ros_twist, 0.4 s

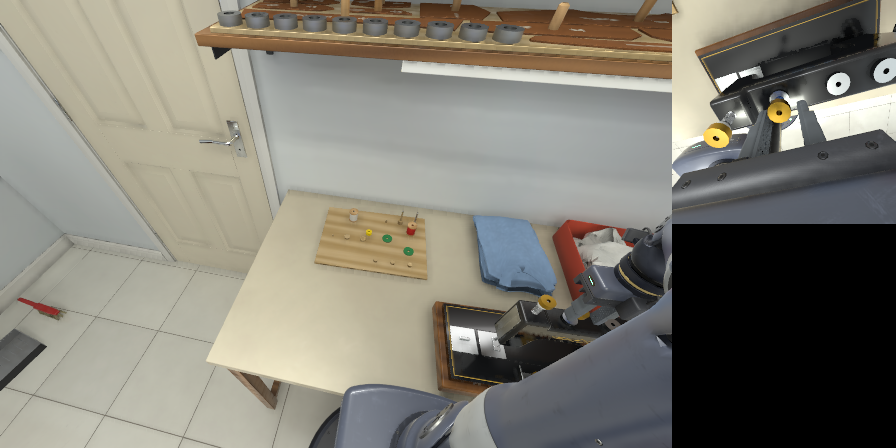R 319 -235 276, 0 0 -100, 4 -100 0, 33. Base. Camera 18 168 766, 65 13 -74, 20 -98 0

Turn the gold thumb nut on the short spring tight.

twist: {linear: {x: 0.048, y: 0.017, z: -0.001}, angular: {x: 0.00, y: 0.00, z: 0.00}}
gripper: {position: 0.025}
cmd_vel: {linear: {x: 0.000, y: 0.000}, angular: {z: 0.000}}
